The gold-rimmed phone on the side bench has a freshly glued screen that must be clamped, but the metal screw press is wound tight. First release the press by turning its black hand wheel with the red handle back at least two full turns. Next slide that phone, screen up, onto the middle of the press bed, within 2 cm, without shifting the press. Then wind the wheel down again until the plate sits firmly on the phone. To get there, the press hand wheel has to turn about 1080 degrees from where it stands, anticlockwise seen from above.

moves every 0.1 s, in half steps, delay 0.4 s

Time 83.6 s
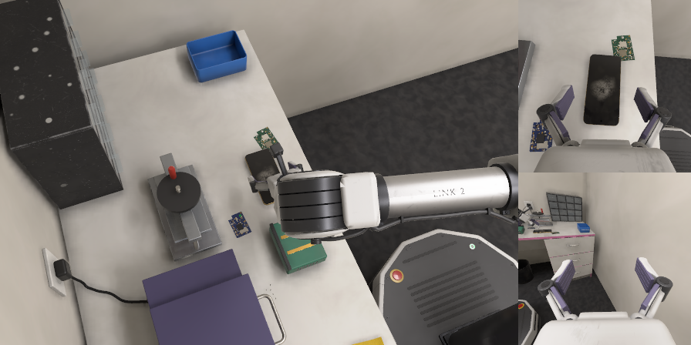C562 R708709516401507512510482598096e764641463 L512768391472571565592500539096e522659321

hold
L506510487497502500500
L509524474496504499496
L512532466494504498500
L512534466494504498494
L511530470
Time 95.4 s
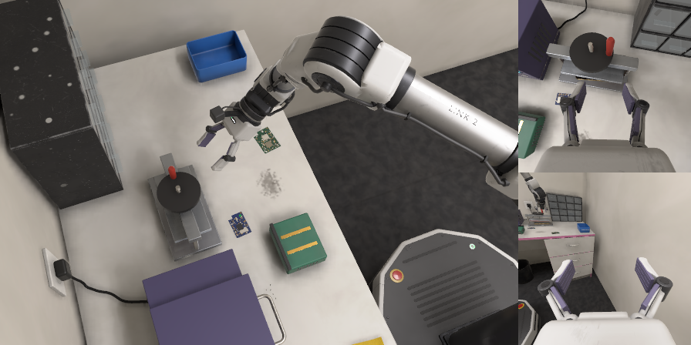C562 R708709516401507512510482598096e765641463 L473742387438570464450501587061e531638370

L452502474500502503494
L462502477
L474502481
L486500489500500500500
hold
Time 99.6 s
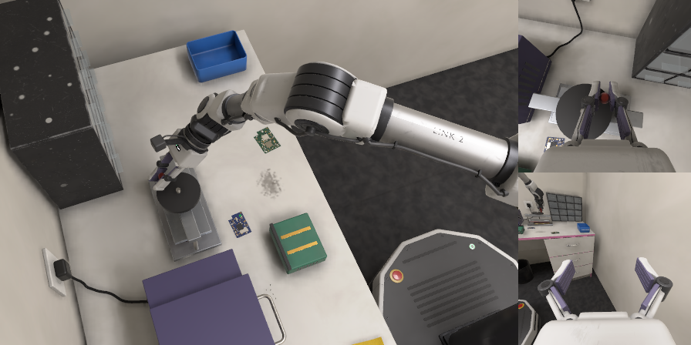C562 R708709516401507512510482598096e765641463 L450744376438569464450500587014e527648363

L558496483
L552496471
L541496459
L528496450
L510496446
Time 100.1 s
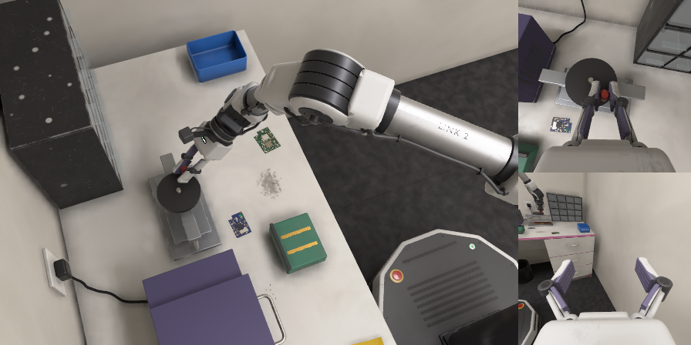C562 R708709516401507512510482598096e765641463 L462744378437569464450500587015e527643362

R504498498 L494498444
L476498447
R500498497 L461498450
L449498461
R501498498 L442500473
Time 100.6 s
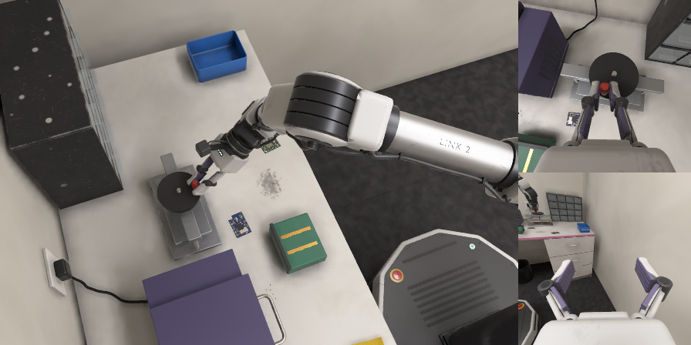C562 R708709516401507512510482598096e765641463 L470744368437569465451500587015e523642345

L440500488
R503498497 L441498496
L444498508
L449498521
L462500534
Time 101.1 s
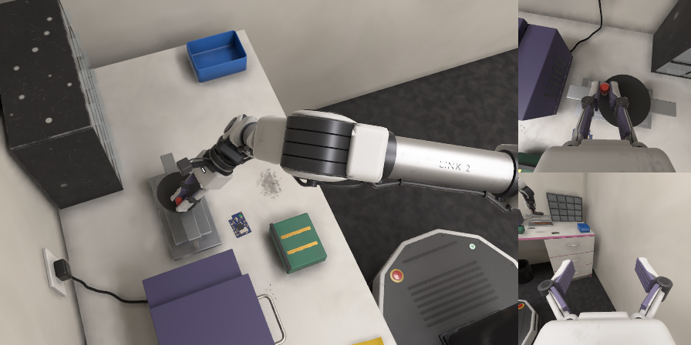C562 R708709516401507512510482598096e765641463 L460744360438570465451500587015e522645338

L475500544
R498498499 L492500551
L510498554
R501500498 L527498553
R506500499 L543496545
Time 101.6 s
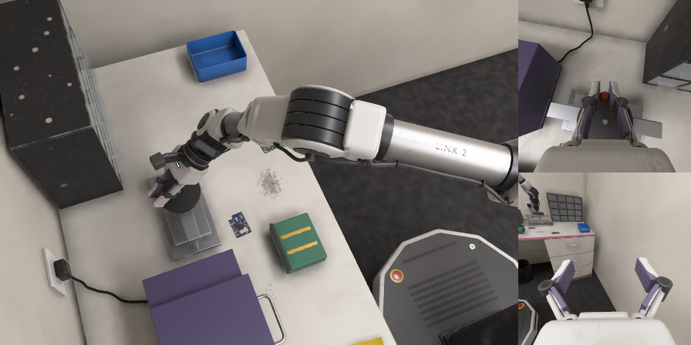C562 R708709516401507512510482598096e765641463 L447744364438570464450500586014e524648354

L555496534
R501498498 L559496522
L562496509
L562496499
L560496487
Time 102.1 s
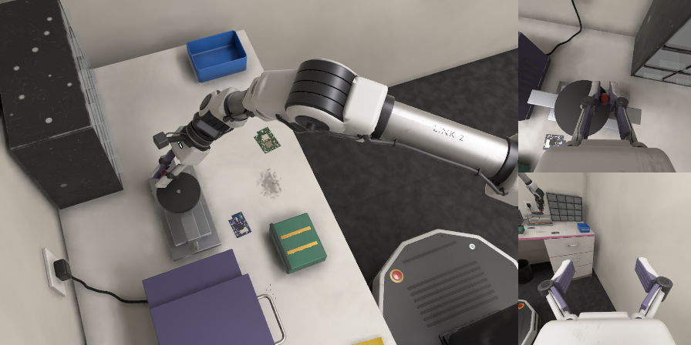C562 R708709516401507512510482598096e765641463 L451744377438569464450500587014e527647363

L556496476
L545496467
L532496464
R504498498 L519496464
L509496466
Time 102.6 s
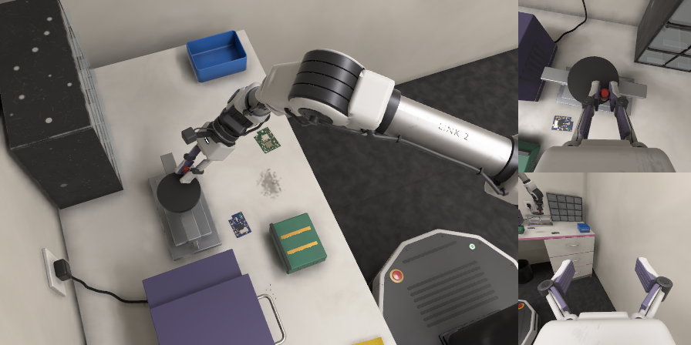C562 R708709516401507512510482598096e764641463 L464744377437569465451500587014e527642361

L504498470
L499498473
L496498479
L498498483
R503498497 L500498490
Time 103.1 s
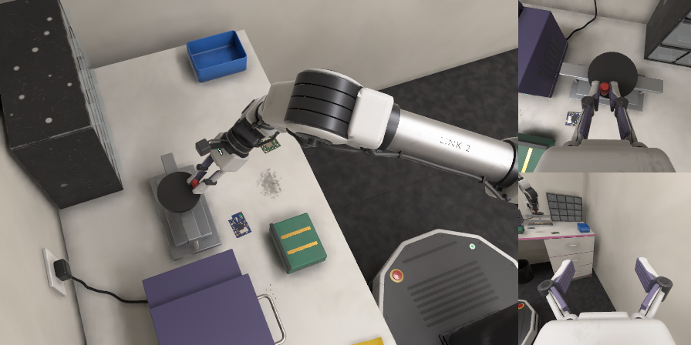C562 R708709516401507512510482598096e765641463 L470744370437569465451500587015e524641348

hold
hold
L499498489
L499498486
L499498486
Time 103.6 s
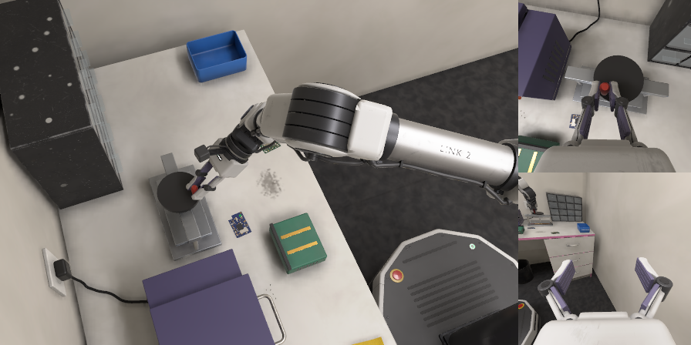C562 R708709516401507512510482598096e765641463 L470744368438570465451500587015e524641345

hold
L499498489
R501498496
hold
hold
hold
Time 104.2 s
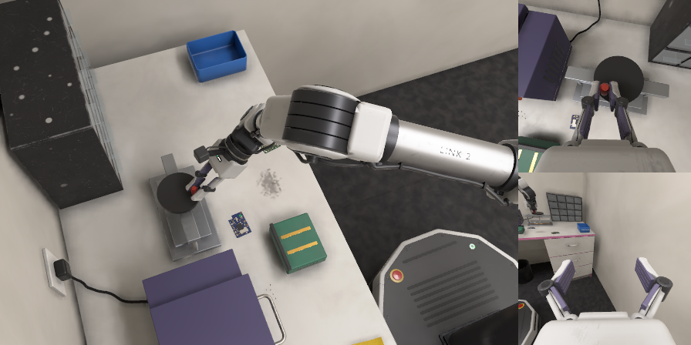C562 R708709516401507512510482598096e765641463 L470744367438570465451500587015e523642344

L502498494
L503498497500498500521
hold
L503498497
R501498498
L504498501500500500514
